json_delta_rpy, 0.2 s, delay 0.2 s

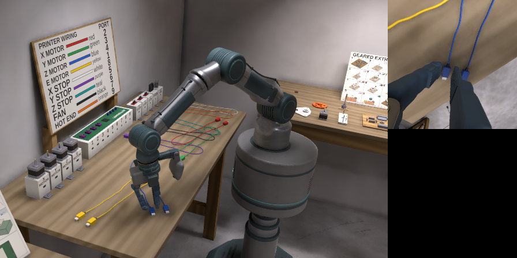R 310 580 871, -12 -10 -99, -77 -62 16, 24. Base. Camera -139 1629 1701, 27 -86 -43, -94 -34 7

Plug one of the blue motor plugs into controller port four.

{"arm": {"position": {"x": 1.2, "y": 0.5, "z": -6.8}, "grip": 0.13}}
